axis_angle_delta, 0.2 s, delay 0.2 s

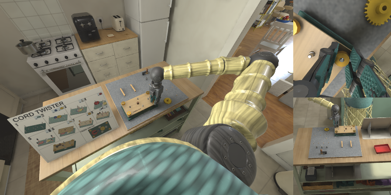R 472 -383 987, 0 0 -100, -98 -22 0, 25. Base. Head -36 50. Camera 113 -47 1594, 52 -38 -76, -59 -81 0

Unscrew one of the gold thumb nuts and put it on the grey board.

position: 0.0 0.1 0.0; rotation: 0.00 0.00 1.00 27.1; gripper: 0.0
base: 0.0 0.0 0.0
